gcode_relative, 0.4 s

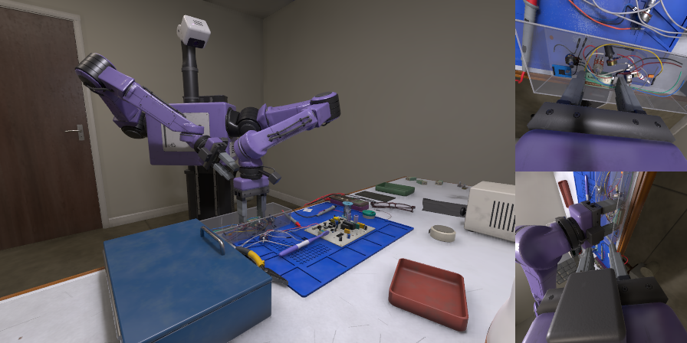R 296 227 153, 33 75 -57, -23 -53 -82, 30. L 358 300 28, 1 1 -100, 71 -71 0, 55. Camera 1009 419 294, -97 -15 -19, -15 99 -1

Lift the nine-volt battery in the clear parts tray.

T2 G91 G1 X-0.1 Y0.6 Z0.4 A0.0 B0.1 C0.0 S49.4
